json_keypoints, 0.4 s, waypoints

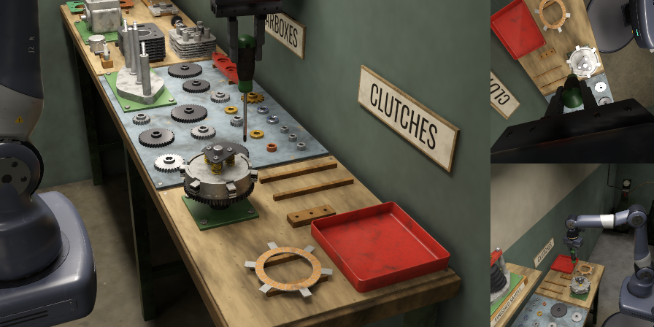R 488 79 320, -1 0 -100, -99 15 1, 31. Base. Camera 83 -880 715, 33 79 -51, 92 -39 0
{"arm": {"points": [488.6, 79.2, 439.7, 513.1, 75.2, 319.5, 462.6, 82.7, 319.8]}, "base": [0.0, 0.0, 0.000]}

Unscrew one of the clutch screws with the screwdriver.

{"arm": {"points": [464.6, 93.5, 429.1, 480.2, 80.9, 309.0, 447.2, 105.7, 309.2]}, "base": [0.0, -0.1, 0.000]}
